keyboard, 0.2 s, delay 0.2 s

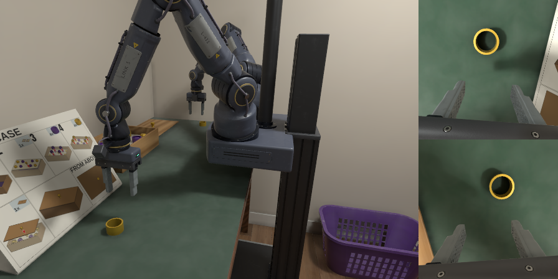R -72 371 1627, 0 100 0, 97 0 -23, 64. L -238 373 672, 0 100 0, -97 0 23, 64. Base. Camera 464, 1 32 95, 100 -2 0

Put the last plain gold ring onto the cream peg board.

R> d11 f14 w12 z3 L> a1 f14 s17 z4
